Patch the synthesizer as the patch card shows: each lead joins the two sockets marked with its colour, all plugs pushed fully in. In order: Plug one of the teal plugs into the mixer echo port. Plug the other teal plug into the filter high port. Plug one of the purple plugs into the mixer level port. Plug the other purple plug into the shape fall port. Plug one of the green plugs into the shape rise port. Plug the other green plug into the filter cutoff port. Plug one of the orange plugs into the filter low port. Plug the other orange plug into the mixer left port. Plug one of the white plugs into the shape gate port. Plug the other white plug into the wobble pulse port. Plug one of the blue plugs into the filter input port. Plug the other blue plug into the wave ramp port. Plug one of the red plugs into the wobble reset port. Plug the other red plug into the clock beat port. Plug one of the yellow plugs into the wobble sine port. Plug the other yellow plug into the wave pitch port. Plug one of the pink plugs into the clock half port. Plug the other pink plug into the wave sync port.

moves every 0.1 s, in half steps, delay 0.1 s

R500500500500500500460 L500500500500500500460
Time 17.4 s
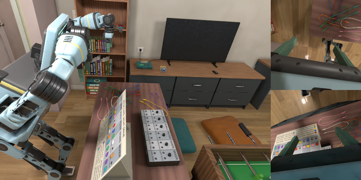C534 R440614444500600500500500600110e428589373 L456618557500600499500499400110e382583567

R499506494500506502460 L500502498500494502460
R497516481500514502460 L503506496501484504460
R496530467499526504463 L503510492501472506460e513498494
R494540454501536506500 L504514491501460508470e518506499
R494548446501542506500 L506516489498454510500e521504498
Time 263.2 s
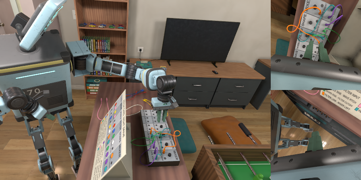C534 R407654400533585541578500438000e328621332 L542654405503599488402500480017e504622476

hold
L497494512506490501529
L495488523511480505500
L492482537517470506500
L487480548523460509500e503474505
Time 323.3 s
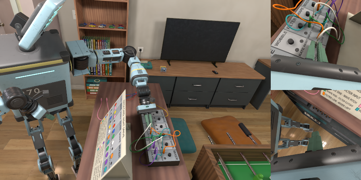C534 R407654400533585541578500438000e328621332 L532682421523563426404501471009e494613526

hold
L501536506
L501538506507498504500
L501542506
L500544508507500504500
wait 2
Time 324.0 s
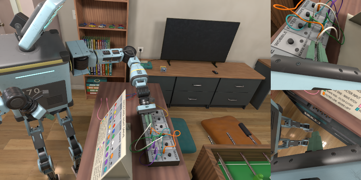C534 R407654400533585541578500438000e328621332 L532682421523561425404501471009e494613526

hold
hold
L501522506
L501512504511500505510
L501510504509500504508
hold
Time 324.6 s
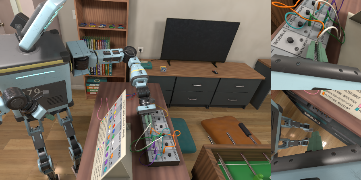C534 R407654400533585541578500438000e328621332 L532684421522564427404500471015e494614526

hold
hold
hold
hold
hold
hold
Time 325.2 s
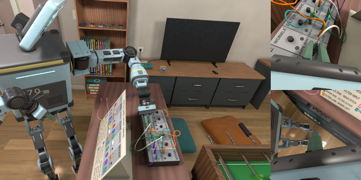C534 R408654400533585541578500438000e328621332 L532684421522565428404500471017e494614525

hold
hold
hold
L500504500
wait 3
L496482509504500501500
L493462521507500504500
L491438533511500505500
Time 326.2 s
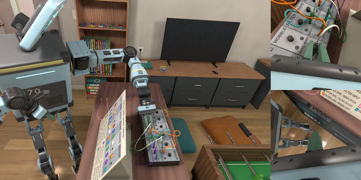C534 R408654400533585541578500438000e328621332 L532683422522566428404500471017e493613526

L487424538515500505500
L487420540517500506500
L487428538517500506500
L490442528514500503500
L494458519508500502500
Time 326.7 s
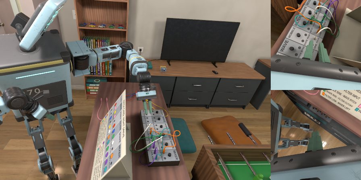C534 R407654400533585541578500438000e328621332 L529663432519576438404500471017e487608536

L497480512504500501500
L499494504
hold
hold
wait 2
L500498518507506504533
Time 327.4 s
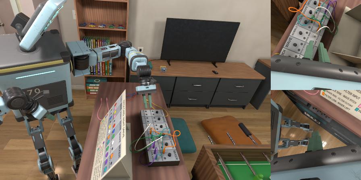C534 R407654400533585541578500438000e328621332 L528658435518579441404500471017e486607537

L499494543513512505500e492504508
L499488567521520505500
L499486588527526506500
L501484598532528505500
L501484605534528503500
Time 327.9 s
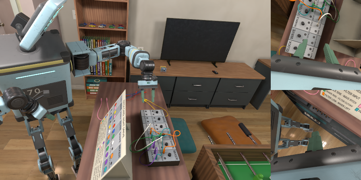C534 R407654400533585541578500438000e328621332 L528655449507588452401500484050e483606541

L498490608536530502500
L496496610537532500500e484494515
L492506609537532498500e477494521
L488516608536532496500e472488525
L485526605534534493500e462484531
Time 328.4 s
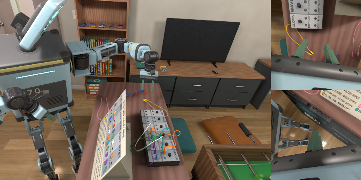C534 R408654400533585541578500438000e328621332 L527654481497599486401500517050e476603547

L483532603533534491500e461482528
L482536600533532489500e454480531
L482536598532532487500e448478531
L482534598530532484500e442476532
L485532597528532484500e440476530
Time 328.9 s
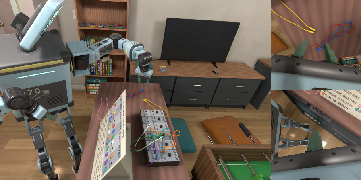C534 R408654400533585541578500438000e328621332 L522663509508598516412500547050e462598556

L486530589524530485500e441476526
L487528577522526484500e444480520
L491520557517520487500
L493514539510514490500
L497506522505506495500
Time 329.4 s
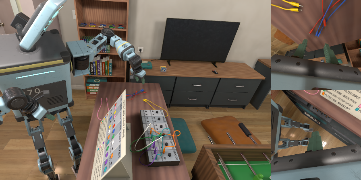C534 R407654400533585541578500438000e328621332 L519670529526592531425499566050e450593561

hold
hold
L500502500500500500500
hold
L500502500500500498500
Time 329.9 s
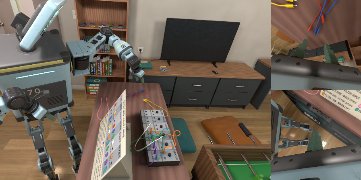C534 R408654400533585541578500438000e328621332 L519671532529590532427499568050e448592561

L505514503506500493500
L512530511513500489500
L519548516520500482500e533520491
L524560522526498475500e546528488
L524562522526500473500e556530480
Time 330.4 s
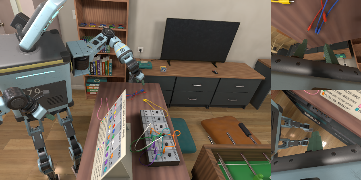C534 R407654400533585541578500438000e328621332 L522679535539582542427500568050e455596559

L522556519526500475500e556530478
L515544514521500480500
L512530509513500487500
L505514505508500493500
L502504502
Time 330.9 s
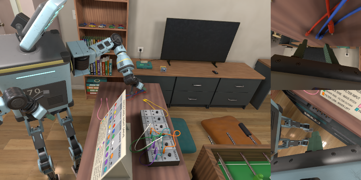C534 R408654400533585541578500438000e328621332 L526691539552565555427500568050e466602554

hold
hold
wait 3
L498498500
hold
hold
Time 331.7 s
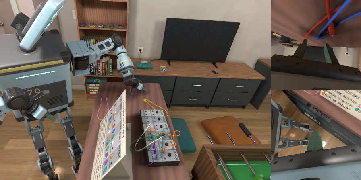C534 R407654400533585541578500438000e328621332 L526691539552564556427500568050e466602554

hold
L505502505500500500460
L508502510500500500460
L511502513500500500461
L515504516
L518506518500498500500
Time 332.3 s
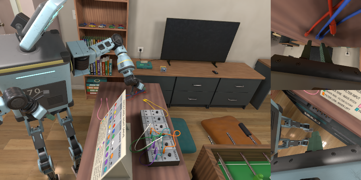C534 R407654400533585541578500438000e328621332 L528691541552564556427500568018e466602554

L518506518
L513510515e502508500
L506516510
L503516503
L502512500500500500535
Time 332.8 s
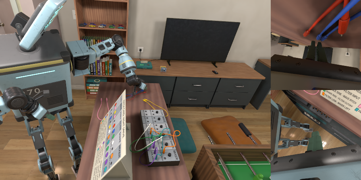C534 R407654400533585541578500438000e328621332 L532694545552564557426500568007e467603554

L500506500
hold
hold
hold
hold
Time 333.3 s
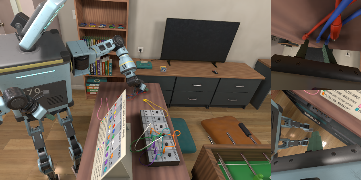C534 R407654400533585541578500438000e328621332 L532696545552564557426500568042e468603553

L500500500500500500474
hold
hold
hold
hold
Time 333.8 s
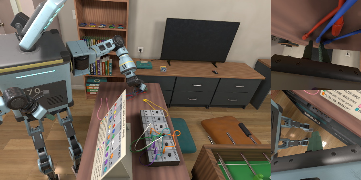C534 R407654400533585541578500438000e328621332 L532696545552564557426500568015e468603553

L497500495
L493500492
L490500488
L487500487
L485500484
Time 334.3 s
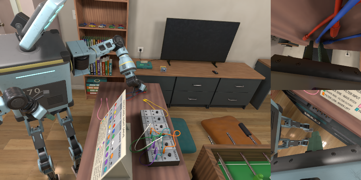C534 R407654400533585541578500438000e328621332 L531696544552564556426500568016e469603553

L485502484
L487500485
L489500485
L490500488
L493502492
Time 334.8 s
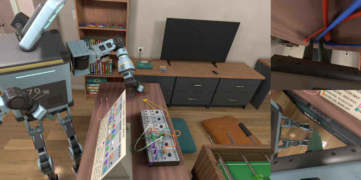C534 R407654400533585541578500438000e328621332 L527696539552564557426500568016e470603552

L497502497
L498500500
hold
hold
hold
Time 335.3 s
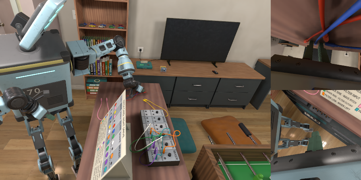C534 R407654400533585541578500438000e328621332 L526696538552564557426500568016e470603552

hold
L500504498e498508502
L500508498500500502500
L500500500500500500500
hold
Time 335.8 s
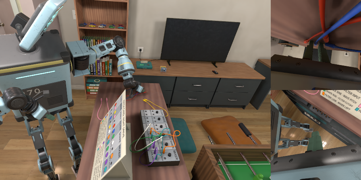C534 R407654400533585541578500438000e328621332 L526696538552564557426500567015e470604552

hold
hold
hold
hold
L500500500500500502484
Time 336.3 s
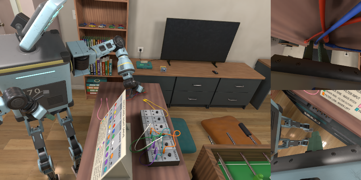C534 R407654400533585541578500438000e328621332 L526696538552564557426500568016e469604552

L498500498
hold
hold
hold
hold
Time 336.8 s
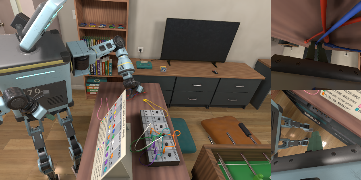C534 R407654400533585541578500438000e328621332 L526696538551565557426500567008e469604552

L498486500495496505500
L495468497488492510500
L487450493480488514500
L478438487478484518500
L471432481473480521500e449482526
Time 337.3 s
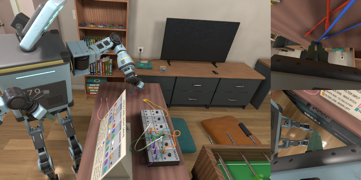C534 R408654400533585541578500438000e328621332 L524688537542574552422500562008e464601556

L465430474471478520500e452492522
L458432468471476518500e459496518
L453436465472474516500e466500513
L453436463472472514500e468502513
L453438463472472514500e473506510
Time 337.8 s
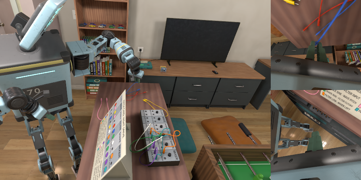C534 R407654400533585541578500438000e328621332 L513669528518591536410501543008e451598561

L453438461471472512500
L454438459472472508500
L453440455476468507500
L454444451483464504500e495504503
L454450447489460502500e507500497
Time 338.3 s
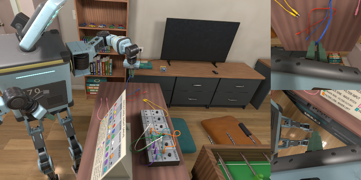C534 R407654400533585541578500438000e328621332 L499650515503599514401501512008e444599564

L453454444496456501500e518492494
L453458442502454502500e528466486
L454462439503452503500e533444479
L453466436508450502500e541446472
L455466437508450502500e543440464
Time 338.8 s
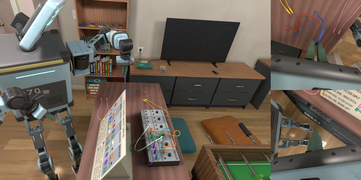C534 R407654400533585541578500438000e328621332 L487639501497599514404500473008e449592561

L455468437507450504500e546446461
L453466434507448506500
L451468434505450505500
L453466436505450505500
L456468439505454507500
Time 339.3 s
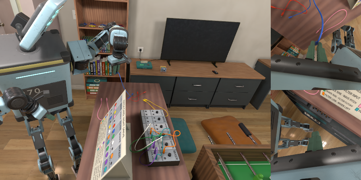C534 R408654400532585541578500438000e328621332 L472628482485597517429501429008e464578548

L461474444503460507500
L471480457503468505500
L480486469501476504500
L489492483500486502500
hold
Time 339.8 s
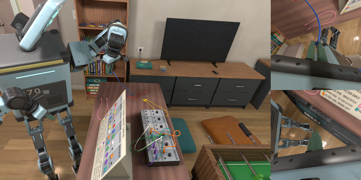C534 R408654400533585541578500438000e328621332 L465623472476596514450501414008e469573541

hold
hold
hold
hold
L502500498
hold
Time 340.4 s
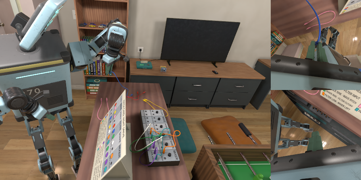C534 R408654400533585541578500438000e328621332 L465623472476596514450500413008e469572541

hold
hold
L500488502497502497500
L501474504495504493500
L503458507492504488500
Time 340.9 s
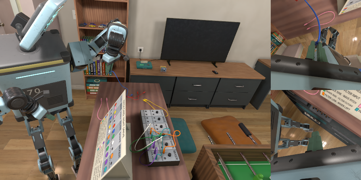C534 R408654400532585541578500438000e328621332 L465621472478597513449500414008e469572541

L502448509491504486500
L506442511489504483500
L509438514490500481500
L513438517488496479500
L514440521486492479500
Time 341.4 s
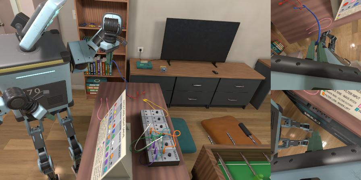C534 R408654400533585541578500438000e328621332 L467604475496600502448500414008e459571548

L517444526488486479500
L521446527489482477500
L523450528491480477500
L523456528492480480500
L518468522493482484500
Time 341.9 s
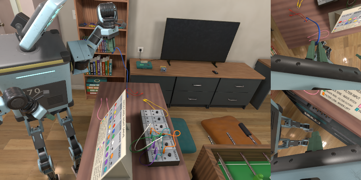C534 R407654400533585541578500438000e328621332 L472591482515599493461500408008e450572553

L513478517496486489500
L508488508499494494500
L502496500
hold
hold
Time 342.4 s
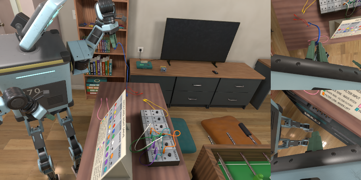C534 R407654400533585541578500438000e328621332 L475587485523597493469500405008e445572554

hold
hold
hold
hold
hold
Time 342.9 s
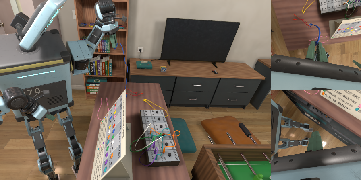C534 R408654400533585541578500438000e328621332 L475587485523597493468500405008e445572554

hold
hold
hold
hold
hold
